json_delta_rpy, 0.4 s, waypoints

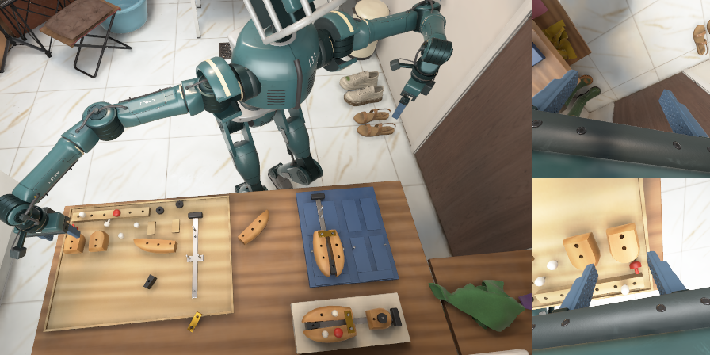R 130 -801 861, -1 1 -100, -42 -91 0, 67. L 317 322 981, -1 0 -100, -39 92 0, 110. Base. Camera 666 -434 1756, -39 25 -89, 51 86 2

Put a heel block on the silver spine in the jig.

{"right": {"position": {"x": -2.9, "y": -9.1, "z": -27.4}, "rotation": {"roll": -0.8, "pitch": 0.0, "yaw": -0.9}}, "left": {"position": {"x": 0.0, "y": 0.1, "z": 0.1}}, "base": {"forward": -0.1, "left": -0.2, "turn_left": 0.0}}
